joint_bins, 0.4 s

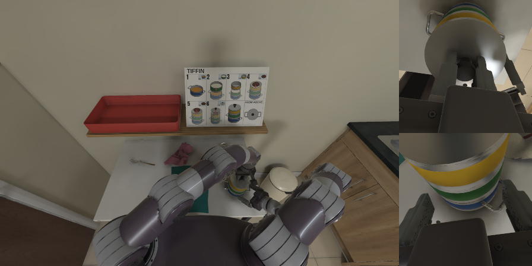R joints 54 80 17 104 -80 -57 -26, 342 -269 72, 63 53 -56, 64 -77 -1, 94. L joints -52 70 9 54 0 48 52, 390 -233 160, 0 1 -100, 0 -100 -1, 24. Torso joints 819. Base. Head 0 48. Camera 22 -4 944, 67 0 -74, 0 -100 0

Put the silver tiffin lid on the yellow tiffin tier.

128 128 128 128 128 128 128 254 128 126 128 129 128 128 128 0 128 128 128 128 128 128
